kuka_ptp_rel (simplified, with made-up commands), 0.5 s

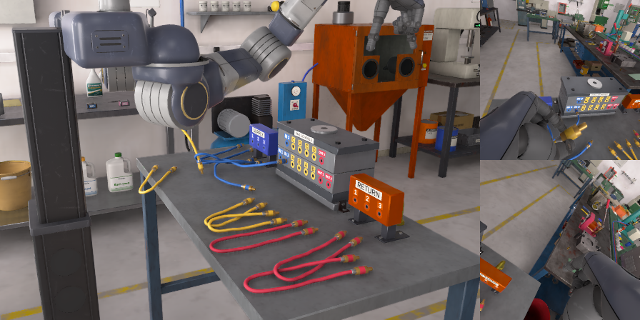R joints -28 103 41 68 -58 -109 -28, 578 -190 1372, 0 0 -100, 100 0 0, 72, tips 15 -12 123, 15 106 124, 6 43 74, -10 40 66, -21 39 60. L joints 81 86 -30 29 93 -113 -20, 368 609 1252, 7 -70 -71, -100 -10 0, 4, tips 20 -33 125, 18 -60 126, 7 -45 63, -10 -43 56, -22 -42 51. Torso joints 679. Base. Camera -147 -992 1445, 40 87 -31, 91 -42 0

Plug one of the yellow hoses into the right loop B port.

R: PTP_REL {A1 0.03, A2 0.14, A3 -0.04, A4 -0.08, A5 -0.03, A6 -0.07, A7 0.01}
R: GRIP(71.7)
L: PTP_REL {A1 3.13, A2 -0.40, A3 -0.06, A4 6.99, A5 2.95, A6 -0.12, A7 6.63}
L: GRIP(0.0)
SET_torso({t1 -0.9})
